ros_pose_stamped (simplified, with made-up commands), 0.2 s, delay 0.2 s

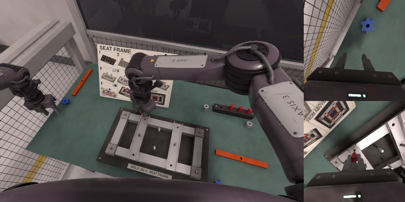R 468 59 110, 0 -1 -100, -67 -74 1, 16. L 486 541 45, 1 0 -100, 22 -97 0, 47. Base. Head 3 56. Camera 129 7 713, 56 2 -83, 4 -100 0
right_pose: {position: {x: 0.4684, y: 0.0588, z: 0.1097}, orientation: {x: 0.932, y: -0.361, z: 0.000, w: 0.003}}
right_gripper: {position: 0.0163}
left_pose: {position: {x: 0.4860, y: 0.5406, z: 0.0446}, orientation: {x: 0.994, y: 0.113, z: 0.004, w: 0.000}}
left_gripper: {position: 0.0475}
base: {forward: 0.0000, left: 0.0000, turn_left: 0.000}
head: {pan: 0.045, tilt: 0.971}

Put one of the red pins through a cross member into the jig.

right_pose: {position: {x: 0.4690, y: 0.0560, z: 0.1098}, orientation: {x: 0.932, y: -0.361, z: 0.000, w: 0.003}}
right_gripper: {position: 0.0002}
left_pose: {position: {x: 0.4858, y: 0.5377, z: 0.0451}, orientation: {x: 0.994, y: 0.113, z: 0.004, w: 0.000}}
base: {forward: 0.0001, left: -0.0001, turn_left: 0.000}
